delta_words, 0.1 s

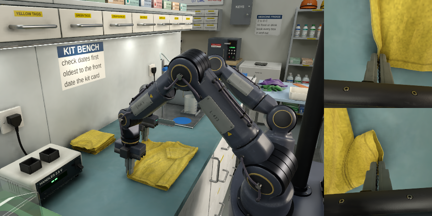R -78 522 1049, -6 100 3, -90 -6 43, 2. L -121 541 812, -6 100 3, 90 6 -44, 2. Base. Camera 567, 0 33 94, 100 -1 0

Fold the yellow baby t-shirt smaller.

R right 7 up 13 near 3 tipaway 1 tipleft 1 close 2 L right 1 up 5 near 1 tipaway 1 tipleft 1 close 2
